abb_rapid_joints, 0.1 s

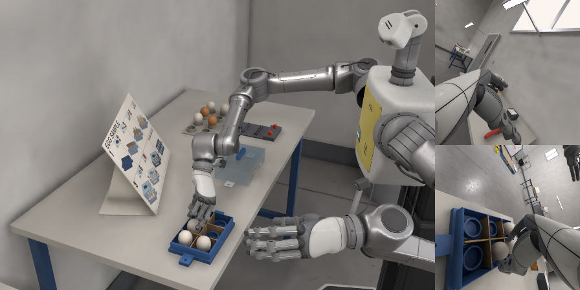R joints 80 23 -85 89 91 -31 -50, 630 177 61, 39 23 -89, -46 89 3, 30, tips 13 19 134, 16 83 135, 7 47 79, -11 45 69. L joints -48 60 45 135 14 -26 130, 430 578 373, 89 -37 -26, -44 -86 -27, 104, tips 9 10 133, 25 -112 135, 7 -113 135, -11 -113 131. Torso joints 742. Base. Camera 460 1280 936, 8 -87 -48, -100 -10 1
T_ROB_R: MoveAbsJ [80.1,23.3,-85.0,88.7,90.6,-31.1,-49.9], vmax, fine, tool0;
T_ROB_R: g_MoveTo 30.1;
T_ROB_R: Set_thumb [13.3,18.7,134.1];
T_ROB_R: Set_index [16.3,82.6,135.4];
T_ROB_R: Set_middle [7.1,47.3,78.6];
T_ROB_R: Set_ring [-11.0,44.6,68.9];
T_ROB_L: MoveAbsJ [-47.6,59.9,44.5,134.9,13.5,-25.5,129.9], vmax, fine, tool0;
T_ROB_L: g_MoveTo 103.7;
T_ROB_L: Set_thumb [8.8,9.9,133.1];
T_ROB_L: Set_index [24.9,-112.5,134.8];
T_ROB_L: Set_middle [6.5,-112.6,135.3];
T_ROB_L: Set_ring [-11.4,-113.2,131.3];
Set_torso [741.7];
Set_base [0.0,0.0,0.0];

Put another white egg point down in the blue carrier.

T_ROB_R: MoveAbsJ [82.7,26.8,-83.8,93.1,90.4,-32.6,-45.9], vmax, fine, tool0;
T_ROB_R: g_MoveTo 30.9;
T_ROB_R: Set_thumb [13.0,17.8,134.2];
T_ROB_R: Set_index [16.3,83.0,135.4];
T_ROB_R: Set_middle [7.1,47.3,79.0];
T_ROB_R: Set_ring [-11.0,43.1,71.2];
T_ROB_L: MoveAbsJ [-47.6,59.8,44.4,134.9,13.4,-25.5,129.9], vmax, fine, tool0;
T_ROB_L: Set_middle [6.5,-112.5,135.3];
Set_torso [742.6];
Set_base [0.0,0.1,0.0];
